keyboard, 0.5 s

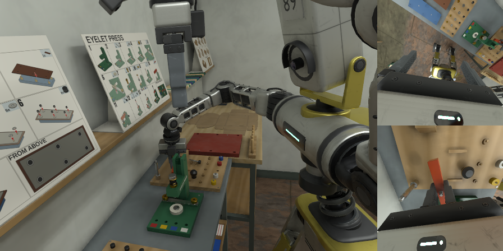R -99 522 908, 0 100 7, 100 0 -7, 19. L -21 81 383, 0 100 0, -4 0 100, 110. Base. Camera 1429, -3 35 94, 100 8 0

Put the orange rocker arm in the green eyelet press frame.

R> a1 r100 s54 e7 x18
